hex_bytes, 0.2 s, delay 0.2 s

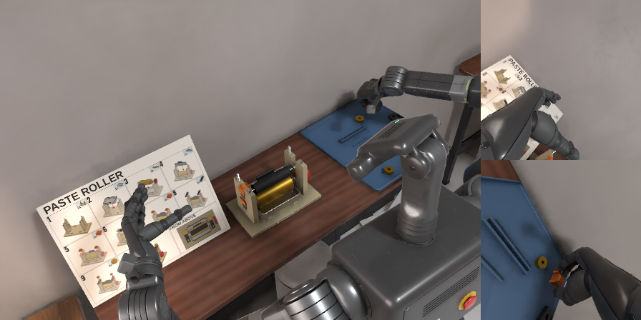R 348 942 1188, 30 92 27, -68 0 73, 23, tips 15 28 124, 21 65 126, 4 66 125, -12 58 122, -28 60 109. L -232 641 569, 52 -6 85, 86 3 -52, 96, tips 15 12 123, 21 -106 124, 4 -106 125, -13 -107 122, -28 -104 102. Base. Camera 1002, -8 69 72, 99 11 0

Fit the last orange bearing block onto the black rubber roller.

98D83D64374280E647EB8800800800800800800800800800800800800800800800800800800800800800000800800800800800800800800800800800800800800800800800800
